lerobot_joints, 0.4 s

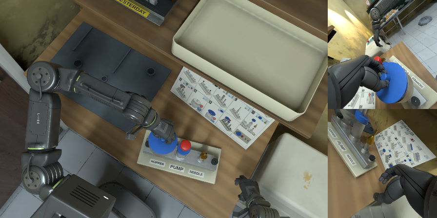R joints 119 87 -117 115 102 -56 -16, 453 -338 127, 0 0 -100, 77 64 0, 33, tips 13 17 104, 20 62 105, 5 62 105, -8 34 55, -18 32 50. L joints 118 36 -97 116 110 -52 7, 410 -9 235, 0 0 -100, -30 96 0, 13, tips 12 -27 104, 20 -53 105, 5 -52 105, -8 -36 47, -18 -35 43. Torso joints 725. Base. Camera 182 -125 1251, 29 17 -94, 60 -79 5
{"right_j1.pos": 119.5, "right_j2.pos": 87.3, "right_j3.pos": -116.7, "right_j4.pos": 114.6, "right_j5.pos": 101.8, "right_j6.pos": -55.8, "right_j7.pos": -15.5, "right_grip.pos": 41, "right_thumb_x.pos": 13.0, "right_thumb_y.pos": 16.5, "right_thumb_z.pos": 104.2, "right_index_x.pos": 19.7, "right_index_y.pos": 61.6, "right_index_z.pos": 105.2, "right_middle_x.pos": 5.2, "right_middle_y.pos": 62.0, "right_middle_z.pos": 105.3, "right_ring_x.pos": -8.0, "right_ring_y.pos": 34.0, "right_ring_z.pos": 55.2, "right_little_x.pos": -17.6, "right_little_y.pos": 32.5, "right_little_z.pos": 49.7, "left_j1.pos": 118.2, "left_j2.pos": 36.1, "left_j3.pos": -97.5, "left_j4.pos": 116.1, "left_j5.pos": 110.3, "left_j6.pos": -51.9, "left_j7.pos": 6.9, "left_grip.pos": 16, "left_thumb_x.pos": 12.2, "left_thumb_y.pos": -27.1, "left_thumb_z.pos": 103.9, "left_index_x.pos": 19.8, "left_index_y.pos": -52.6, "left_index_z.pos": 105.0, "left_middle_x.pos": 4.9, "left_middle_y.pos": -52.3, "left_middle_z.pos": 104.9, "left_ring_x.pos": -8.4, "left_ring_y.pos": -35.9, "left_ring_z.pos": 46.8, "left_little_x.pos": -18.3, "left_little_y.pos": -35.5, "left_little_z.pos": 42.9, "t1.pos": 724.9, "forward.pos": 0.0, "left.pos": 0.0, "turn_left.pos": 0.0}

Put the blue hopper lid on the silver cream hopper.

{"right_j1.pos": 119.5, "right_j2.pos": 87.3, "right_j3.pos": -116.7, "right_j4.pos": 114.6, "right_j5.pos": 101.7, "right_j6.pos": -55.8, "right_j7.pos": -15.5, "right_grip.pos": 41, "right_thumb_x.pos": 13.7, "right_thumb_y.pos": 16.0, "right_thumb_z.pos": 104.1, "right_index_x.pos": 19.9, "right_index_y.pos": 61.9, "right_index_z.pos": 105.2, "right_middle_x.pos": 5.6, "right_middle_y.pos": 61.5, "right_middle_z.pos": 104.8, "right_ring_x.pos": -8.0, "right_ring_y.pos": 34.0, "right_ring_z.pos": 54.7, "right_little_x.pos": -17.4, "right_little_y.pos": 32.4, "right_little_z.pos": 49.7, "left_j1.pos": 117.3, "left_j2.pos": 36.8, "left_j3.pos": -98.2, "left_j4.pos": 117.2, "left_j5.pos": 108.9, "left_j6.pos": -50.7, "left_j7.pos": 7.2, "left_grip.pos": 1, "left_thumb_x.pos": 14.2, "left_thumb_y.pos": -40.1, "left_thumb_z.pos": 99.9, "left_index_x.pos": 18.4, "left_index_y.pos": -44.7, "left_index_z.pos": 102.2, "left_middle_x.pos": 4.9, "left_middle_y.pos": -46.5, "left_middle_z.pos": 102.8, "left_ring_x.pos": -8.6, "left_ring_y.pos": -35.2, "left_ring_z.pos": 47.2, "left_little_x.pos": -18.0, "left_little_y.pos": -35.5, "left_little_z.pos": 43.0, "t1.pos": 725.0, "forward.pos": 0.0, "left.pos": 0.0, "turn_left.pos": 0.0}
